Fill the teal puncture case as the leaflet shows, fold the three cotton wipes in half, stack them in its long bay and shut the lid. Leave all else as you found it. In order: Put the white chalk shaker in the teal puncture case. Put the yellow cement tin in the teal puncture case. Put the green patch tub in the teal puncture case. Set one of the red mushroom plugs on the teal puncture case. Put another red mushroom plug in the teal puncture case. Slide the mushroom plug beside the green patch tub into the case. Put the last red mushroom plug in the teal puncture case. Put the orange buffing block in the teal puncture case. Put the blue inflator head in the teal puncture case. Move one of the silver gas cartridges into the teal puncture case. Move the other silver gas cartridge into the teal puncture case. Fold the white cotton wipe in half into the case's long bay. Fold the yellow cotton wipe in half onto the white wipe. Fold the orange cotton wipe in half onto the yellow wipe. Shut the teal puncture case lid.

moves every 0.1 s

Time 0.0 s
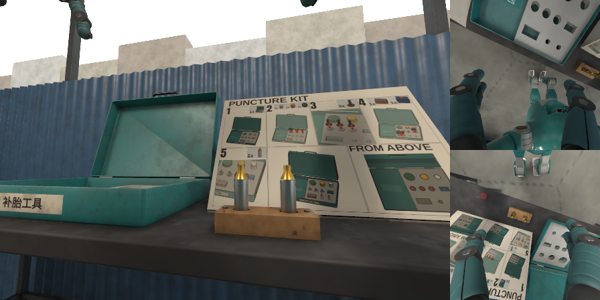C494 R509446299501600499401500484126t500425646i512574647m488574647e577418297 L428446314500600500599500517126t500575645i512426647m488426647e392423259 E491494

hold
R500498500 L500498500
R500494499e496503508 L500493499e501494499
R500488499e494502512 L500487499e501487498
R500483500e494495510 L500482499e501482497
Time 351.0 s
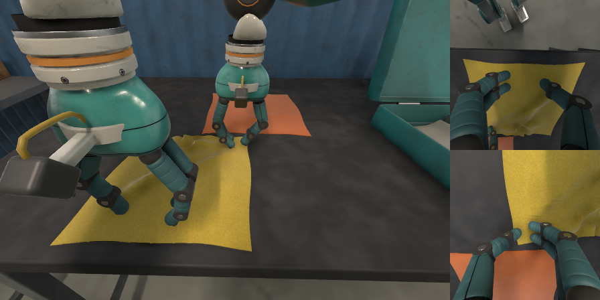C538 R509555330499600500400499504012t500486645i512514646m488516647e580478313 L478546283500600500400500504048t500533645i512468646m488468646e445427255 E474537

R512503498
R511503498t500495502m500496500
R510503498m500496499
R509503498
R508503499
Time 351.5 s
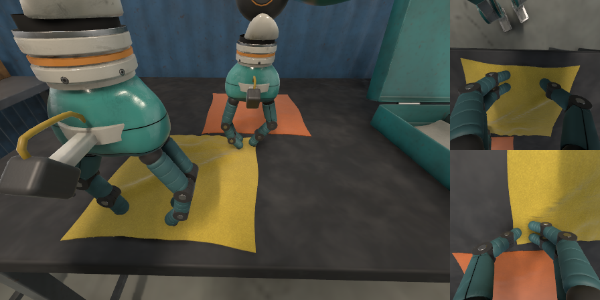C538 R513555329499600500400499504011t500486645i512514646m488513647e584477313 L478546283500600500400500504048t500533645i512468646m488468646e445427255 E474537

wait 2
Rm500501500
Rt500494502
R500499500500500500500t500492502i500502500m500504500
R501497500t500491502
R502494500500501499500t500489501i500505500m500506500
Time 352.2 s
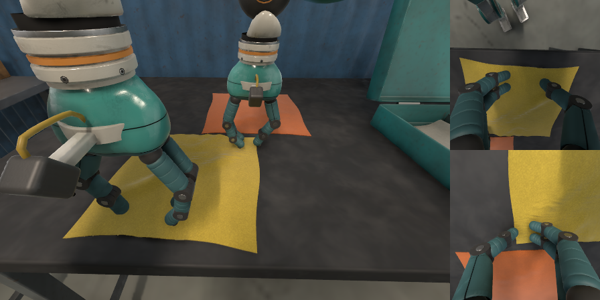C538 R514554329499600500400499504019t500479647i512515646m488515646e585477312 L478546283500600500400500504048t500533645i512468646m488468646e445427255 E474537

R498490500500503499500t500488499i500513500m500513500
R493488501499504499500t500488498i500517500m500517500
R485491501499503499500
R478494501500502500500
R475497501500501500500
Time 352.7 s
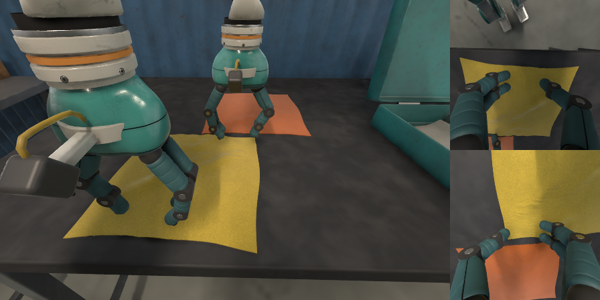C538 R507549330501600500400501510049t500466645i512532647m488532647e579475314 L478546283500600500400500504048t500533645i512468646m488468646e445427255 E474537

R474500502
R472500502i500501500
R472500502
R473500501
R474502501
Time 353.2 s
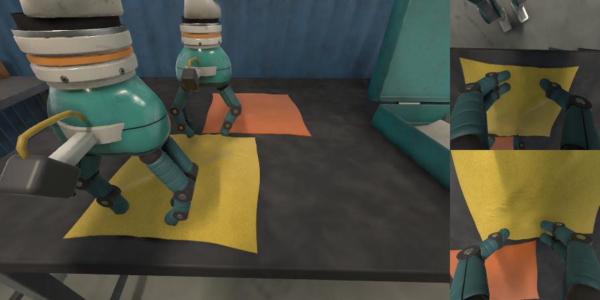C538 R492549331501600499400501509050t500466645i512533647m488533646e565478315 L478546283500600500400500504048t500533645i512468646m488468646e445427255 E474537

R476505501
R480507501
R489509501
R496509500
R500506500
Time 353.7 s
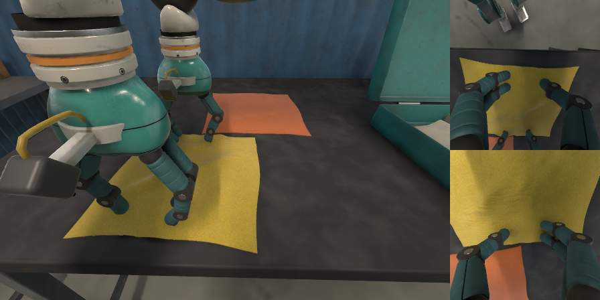C538 R485553331501600500400501509050t500466645i512533647m488533646e556480314 L478546283500600500400500504048t500533645i512468646m488468646e445427255 E474537

R500502500
hold
hold
R504502500
R507504499
R505504499
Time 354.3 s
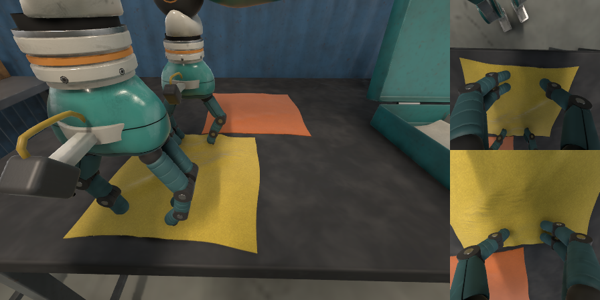C538 R487554331501600500400501509050t500466645i512533647m488533646e557481314 L478546283500600500400500504048t500533645i512468646m488468646e445427255 E474537

R502502500
hold
hold
R500501500
R500503500
R500504500
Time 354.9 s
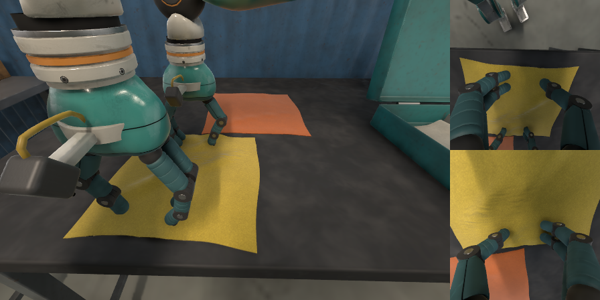C538 R487555331501600500400501509050t500466645i512533646m488533646e558482314 L478546283500600500400500504048t500533645i512468646m488468646e445427255 E474537

R501505500
R501506500500500500500
hold
R501505500m500501501
Rt500501501i500501501
R501504500
Rm500502501
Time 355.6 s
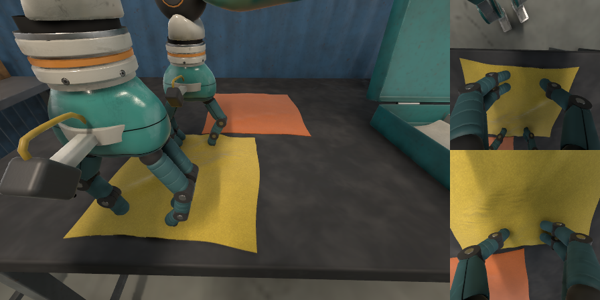C538 R487555331500600500400500509050t500466646i512533647m488533646e558482314 L478546283500600499400500504048t500533645i512468646m488468646e444427255 E474537

hold
Rt500501500i500501501
hold
hold
Rt500506500i500495500m500495500
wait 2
R501504500t500506500i500495500m500495500
R501504500i500495500m500495500
Rt500506500i500494500m500495500
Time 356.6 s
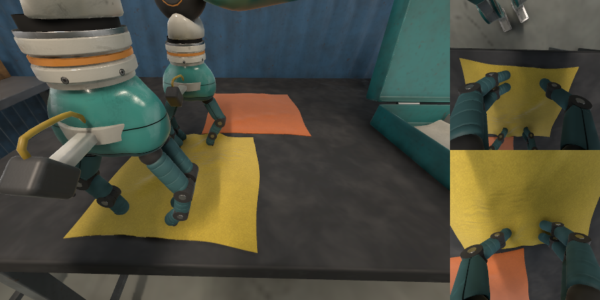C538 R487555331500600500400500509045t500469646i512531647m488530647e558482314 L478546283500600500400500504048t500533645i512468646m488468646e445427255 E474537

Rt500507500m500494500
Rt500507499i500494499
Rt500507499i500494500m500494500
Rt500508499i500494500m500494500
Ri500495500
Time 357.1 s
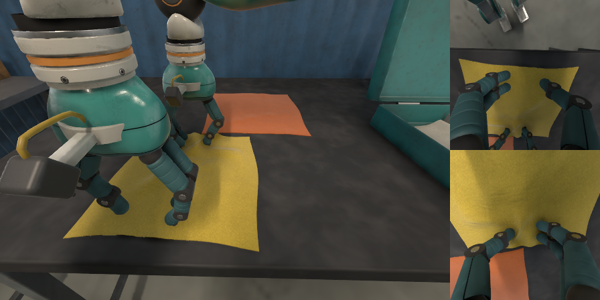C538 R486555331500600500400500509033t500476646i512526647m488526647e558482314 L478546283500600500400500504048t500533645i512468646m488468646e445427255 E474537

R502505500t500506500i500494500m500494500
Rt500505500i500494500m500494500
Rt500505500i500494500m500493500
Rt500506500i500493499m500498499
R504506499t500506500i500498499m500499499
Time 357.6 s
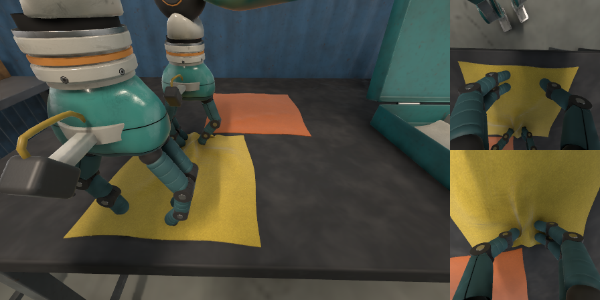C538 R486555331499600500400499509023t500483646i512523648m488524648e558482314 L478546283500600500400500504048t500533645i512468646m488468646e445427255 E474537

Rt500506500
Rt500506499
Rt500506500i500498500
Rt500506500i500498500
R502505500t500505500
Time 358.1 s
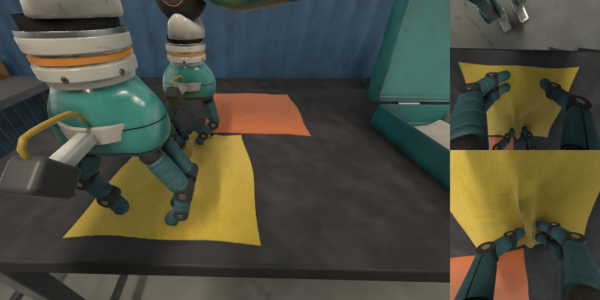C538 R487555331500600500400500509018t500490646i512526647m488524647e558482314 L478546283500600500400500504048t500533645i512468646m488468646e445427255 E474537

Rt500506499i500498499
Rt500507499
R500505500t500507499i500498499
R499504500
Rt500512494i500491498m500490498
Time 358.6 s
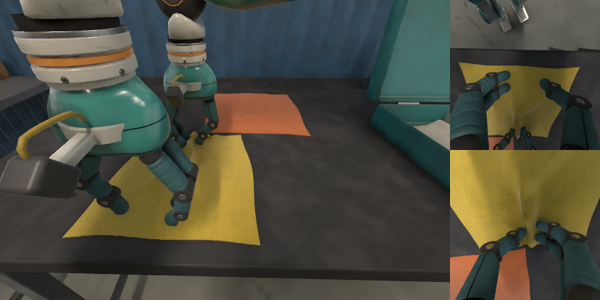C538 R487555331501600500400501509014t500494647i512525646m488524647e558482314 L478546283500600500400500504048t500533645i512468646m488468646e444427255 E474537

Rt500523486i500482495m500481494
Rt500528480i500475491m500474490
Rt500521484
R502503500
R502504500t500520485
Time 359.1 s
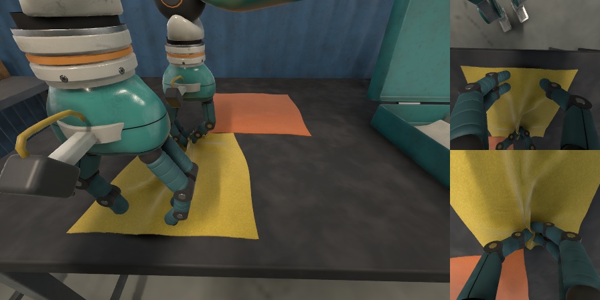C538 R486555331500600500400500509000t500504641i512516644m488519645e558482314 L478546283500600500400500504048t500533645i512468646m488468646e445427255 E474537

R502505500
hold
R502505500
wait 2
R502504500 L501501502t500501500i500499500m500499500
R502503499 L502503504
R502501499 L502504505
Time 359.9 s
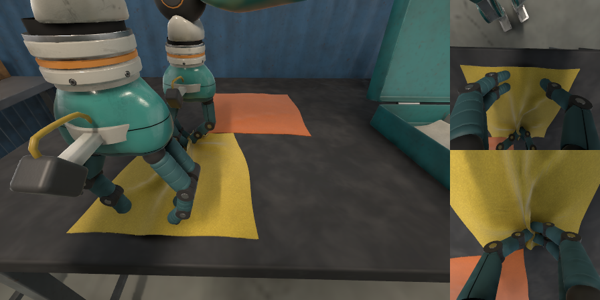C538 R486555331500600500400500509000t500504641i512516645m488519645e558482314 L478547284500600499400500504049t500534645i512468646m488468646e445428256 E474537

R502499499499499499500 L503505506i500499500
R501497499 L504505507
R500496499500499499500 L504505507
R500496499 L503505507
R500497499500499500500 L503505506
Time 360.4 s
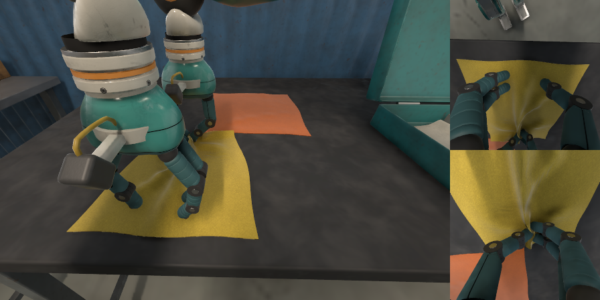C538 R487553330501600500400501508000t500504641i512516644m488519645e558481314 L480549288500600499400500504049t500534645i512467646m488467646e446431257 E474537

R500497500 L503504505501500501500
R500498500500499500500 L502503503
hold
L500501501
hold
hold
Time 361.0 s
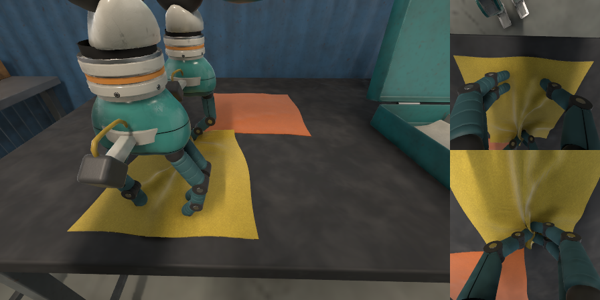C538 R487553330501600500400501506000t500504641i512516644m488519645e558480314 L481550289499600500400499504049t500534645i512467646m488467646e447433258 E474537

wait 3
R500501500
hold
hold
L500503499
L500507498
L500508498499500499500
L499507499
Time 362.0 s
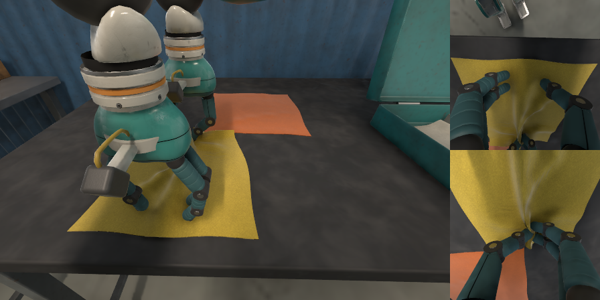C538 R487553330501600500400501506000t500504641i512516644m488519645e558481314 L481552289499600500400499504049t500534645i512467646m488467646e447434259 E474537

L499505499
hold
hold
hold
L500501500
L500502500
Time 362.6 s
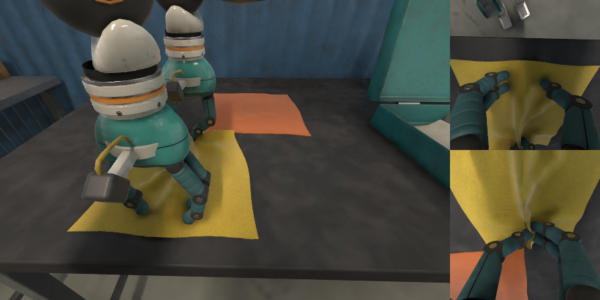C538 R487553330501600500400501506000t500504641i512516644m488519645e558481314 L481554288500600500400500504049t500534645i512467646m488467646e447435259 E474537

L500503500
L500504500
hold
R500501500
Li500499501m500499501
hold
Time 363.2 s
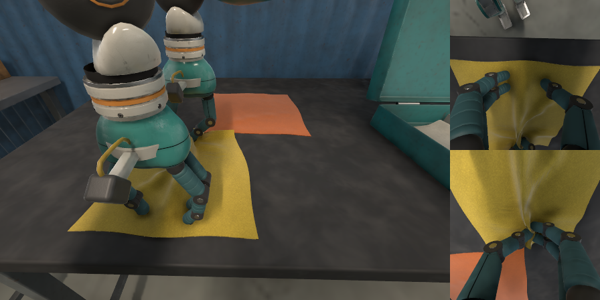C538 R487553330501600500400501506000t500504641i512516644m488519645e558481314 L481554288500600500400500504049t500534645i512468646m488468646e447436259 E474537

Lm500498501
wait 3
Lt500495500i500504500m500504500
L500503500m500505500
hold
Lt500495500i500505500m500505500
Lt500495500m500505500
Lt500495500i500500501m500501500
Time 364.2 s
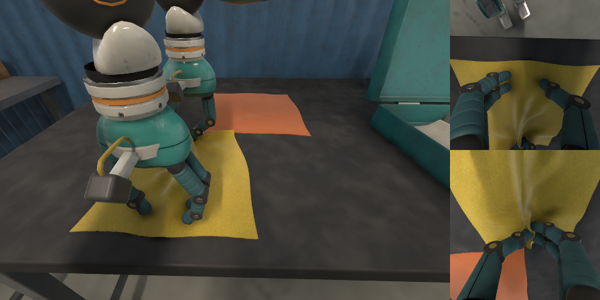C538 R487553330501600500400501506000t500504641i512516644m488519645e558481314 L481554289500600500400500504044t500532646i512470646m488469647e447436259 E474537

Lt500498500i500501500
Lt500487496i500510498m500511498
Lt500475491i500519495m500520495
Lt500468486i500526491m500527491
Lt500475489i500525492m500522492
L499502500t500485494i500517495m500516495
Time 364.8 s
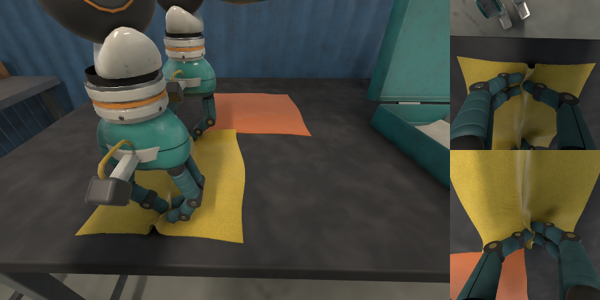C538 R487553330501600500400501506000t500504641i512516644m488519645e558481314 L481555288500600499400500504000t500503635i512491640m488491641e448436259 E474537

L500502500t500490497i500512497m500512497
L500503500t500489496i500512496m500513496
L500504500t500488495i500513495m500514495
Lt500486494i500514495m500514495
Lt500486493m500515494
Li500515494
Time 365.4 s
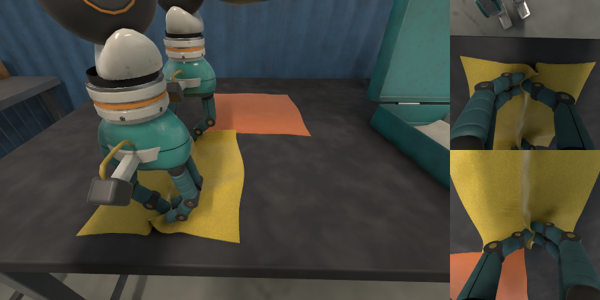C538 R487553330501600500400501506000t500504641i512516644m488519645e558481314 L481555289500600500400500504000t500503639i512493643m488492643e448436259 E474537

Lt500484491i500516493m500516493
R500498500 L499502500
R500494501 L499498500m500516493
R499489501 L499492500i500517492m500517493
R499485500499499500500 L500485500t500483490m500517492
R499483500 L500480499m500517492
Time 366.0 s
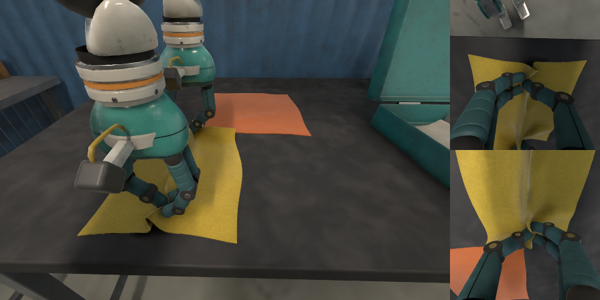C538 R487548330501600499400501506000t500504641i512516644m488519645e558479315 L481550288500600500400500504000t500503640i512493644m488493644e447433258 E474537

R500483500500499500500 L501480499500499500500i500517491m500517491
R500484500 L501481500i500518491
R500484501 L500482501m500518491
R499483501500499501500 L500481501500499500500
R499482501 L500481501t500482489
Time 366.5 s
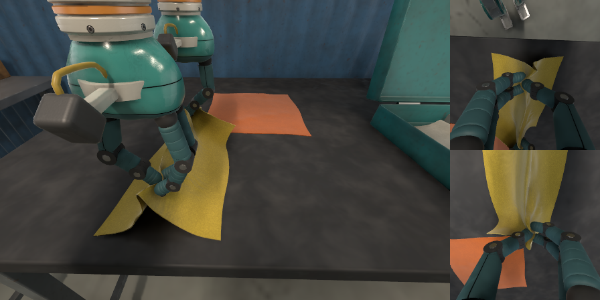C538 R486538331500600500400500504000t500504641i512516644m488519645e559474315 L481539289500600500400500502000t500503640i512493644m488493644e445426255 E474537

R500483502500498500500 L500481502
R499483503 L500482503
R499482504 L501482504500499500500
R500482504499499499500 L501482504
R500483506500498500500 L501482506
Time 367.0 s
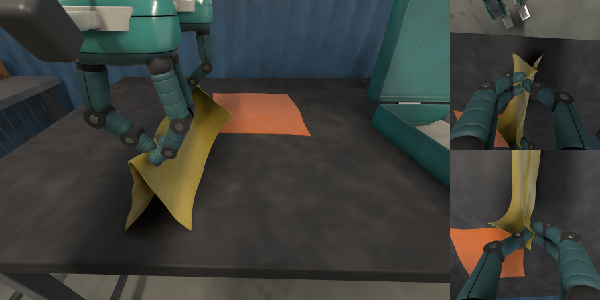C538 R486528333500600499400500502000t500504641i512516644m488519645e559469316 L481529291499600500400499502000t500503640i512493644m488493644e443421251 E474537

R499485508500499500500 L500484508
R500487511 L500486510
R500488513 L501488513
R500490512e496491500 L501490513
R500493509 L501493509
